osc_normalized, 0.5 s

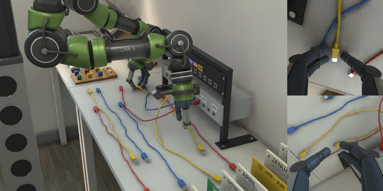R 355 -288 952, 17 25 -95, 26 92 29, 18, tips 0 -18 146, 12 17 147, -12 17 147. L 421 285 819, -1 11 -99, -93 -35 -3, 22, tips 0 20 146, 12 -19 147, -12 -19 146. Base. Camera -118 -1195 1527, 32 84 -43, 93 -37 -3

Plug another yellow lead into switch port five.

[0.000, 0.000, 0.000, 0.000, 0.000, 0.000, 0.71, 0.000, 0.000, 0.000, 0.000, 0.000, 0.000, 0.000, 0.000, 0.000, 0.020, -0.054, -0.019, 0.000, 0.000, 0.000, 0.64, 0.000, 0.000, 0.000, 0.000, 0.000, 0.000, 0.000, 0.000, 0.000, 0.000, 0.000, 0.000]
